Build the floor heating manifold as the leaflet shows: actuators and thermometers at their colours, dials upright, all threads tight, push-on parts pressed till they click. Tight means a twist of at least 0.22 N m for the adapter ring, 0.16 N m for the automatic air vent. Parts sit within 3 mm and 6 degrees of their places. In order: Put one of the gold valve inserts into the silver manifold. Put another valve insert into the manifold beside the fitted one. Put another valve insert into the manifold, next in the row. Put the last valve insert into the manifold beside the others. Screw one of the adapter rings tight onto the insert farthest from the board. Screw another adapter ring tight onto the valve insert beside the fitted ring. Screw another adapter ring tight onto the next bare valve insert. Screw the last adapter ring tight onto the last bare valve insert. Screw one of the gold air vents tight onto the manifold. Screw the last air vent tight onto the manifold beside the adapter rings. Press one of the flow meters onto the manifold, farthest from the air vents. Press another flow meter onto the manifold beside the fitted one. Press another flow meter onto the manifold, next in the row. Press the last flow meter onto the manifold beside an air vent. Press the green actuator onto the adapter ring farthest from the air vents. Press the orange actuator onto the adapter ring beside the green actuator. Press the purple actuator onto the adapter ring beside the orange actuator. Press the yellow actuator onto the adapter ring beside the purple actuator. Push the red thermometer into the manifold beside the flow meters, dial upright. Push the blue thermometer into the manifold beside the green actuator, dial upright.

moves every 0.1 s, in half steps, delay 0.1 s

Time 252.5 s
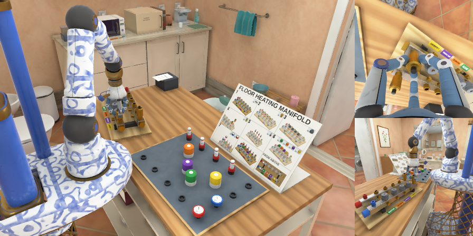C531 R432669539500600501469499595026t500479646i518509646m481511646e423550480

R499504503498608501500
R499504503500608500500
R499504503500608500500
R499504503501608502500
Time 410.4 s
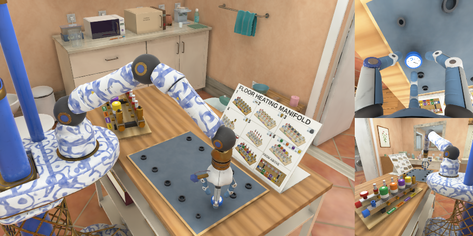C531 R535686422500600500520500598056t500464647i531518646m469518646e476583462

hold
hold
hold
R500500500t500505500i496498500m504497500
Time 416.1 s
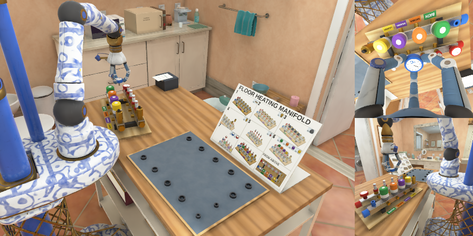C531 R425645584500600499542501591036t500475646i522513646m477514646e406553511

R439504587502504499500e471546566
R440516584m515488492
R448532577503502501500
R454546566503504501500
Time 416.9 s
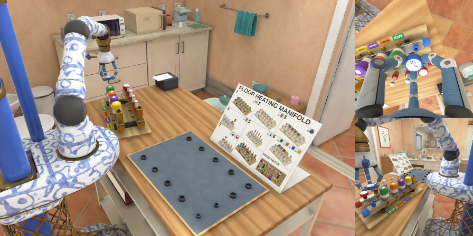C531 R404658614500600499546501589036t500474646i522513646m476513646e399575536

R499530503
R502510499
hold
hold
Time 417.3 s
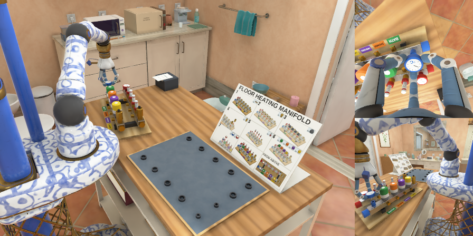C531 R403665616500600500545500589036t500474646i522513646m476513646e398577538

R502508499501498502500
R501516497
R501522497
R502522499
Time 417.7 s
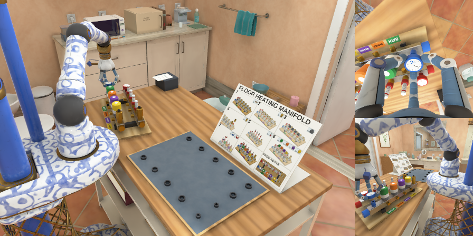C531 R403667615499600500545500590036t500474646i522513646m476513646e399578538

R500516500
R500506500
Ri487492494m516490492
hold
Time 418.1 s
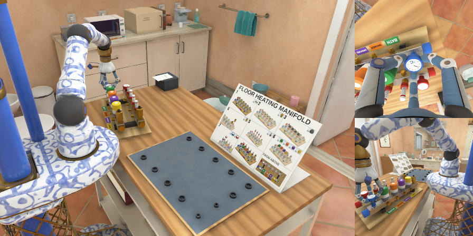C531 R403670615499600500545500590036t500474646i522513646m476513646e399579539

R500500500t500516493i485490493m519488490
R500506500t500518492i482489491m522486488
R500512500t500519492i481488491
R500514500t499516493i484490492m519487490
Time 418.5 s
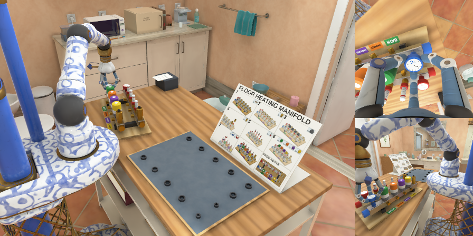C531 R403670615499600500545500590036t500475646i522513646m477513646e399579539

R500514500t499513495i487492495m515489493
R500516500
R500518500
R499518498t499514494i486492494m517489492
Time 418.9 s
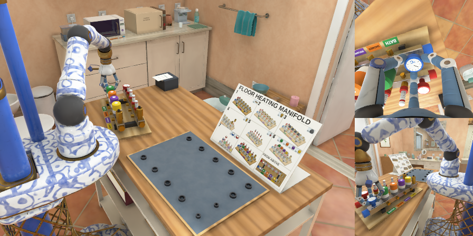C531 R403674615499600500544500590036t500474646i522513646m477513646e399580540

R500524500t499516493i484490492m519487490
R500526500t500518493i480489490m521488490
R500524500t500518492i479488489m522487489
R500524500
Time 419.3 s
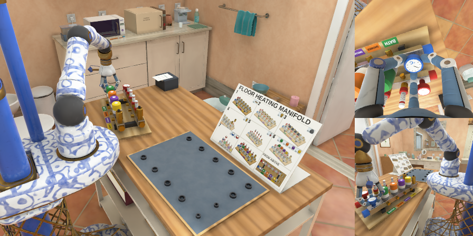C531 R404674615499600501544499590035t500475646i521512645m477513645e399580540

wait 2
R500516500
R500508500
R500500500
R500492500
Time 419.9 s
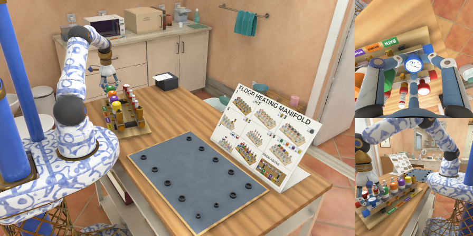C531 R404674615499600500544500590035t500475645i521512645m477513645e399580540

R500492500
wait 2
Rt500510497i489494496m512493496
Rt500501500i499500500m501500500
Rt500499500i501500500m499500500
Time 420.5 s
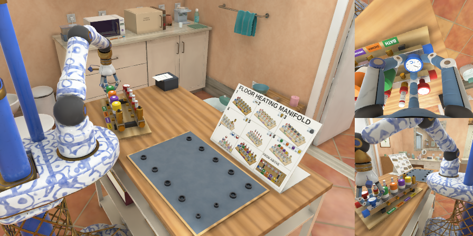C531 R404674615499600500544500590035t500474646i521512645m477513646e399580540

Rt500499499i501501499m499501499
Rt500498499i501501499m499501499
Rt500498500i502501500m498501500
Rt500495500i505503500m496502500
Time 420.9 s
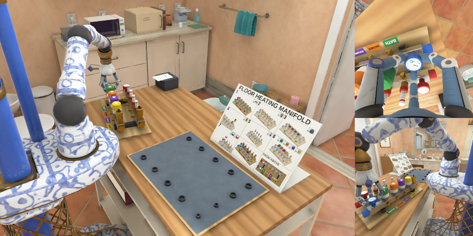C531 R404673615499600500544500590041t500471646i524514645m474515646e399580540

Ri505503501
Rt500496501i505503501m497502501
hold
hold
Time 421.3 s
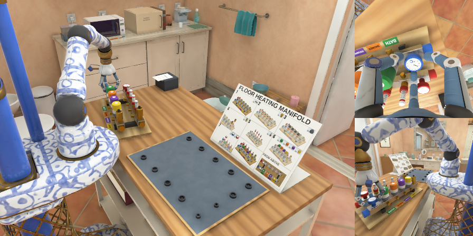C531 R404673615499600500544500590052t500466647i529517646m470517647e399580540

hold
R499474498
R500446496
R500422489
R501408480
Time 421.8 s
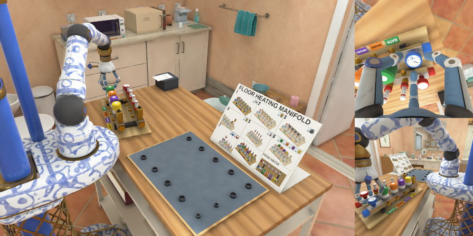C531 R403668615499600500545500590053t500466647i530517646m470517647e399577538

R501404468
R501408457
R502418448
R501430444
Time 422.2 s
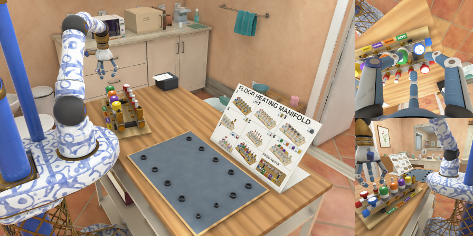C531 R403648609499600501545499589053t500466647i530517646m470517647e399567529

R501448451e493462453
R501464461
R499482479
hold
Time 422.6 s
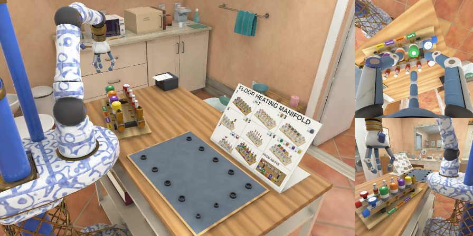C531 R404636599499600501545500589053t500466647i530517646m470517647e399558518

hold
R500500500
R502498499500498500500
hold
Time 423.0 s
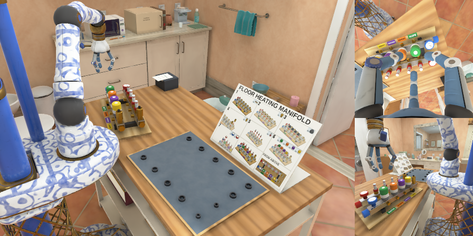C531 R403636598499600500545500589053t500466647i530517646m470517647e399557518

R500500500
hold
hold
hold
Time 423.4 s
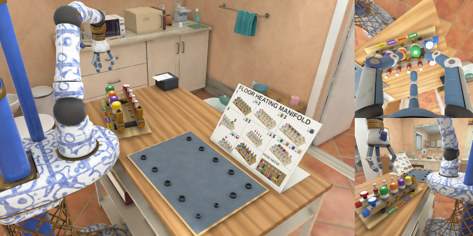C531 R404636598499600500544500590053t500466647i530517646m470517647e399557518

hold
hold
hold
hold
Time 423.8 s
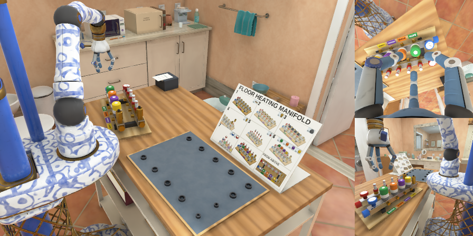C531 R404636598499600500544500590053t500466647i530517646m470517647e399557518

done
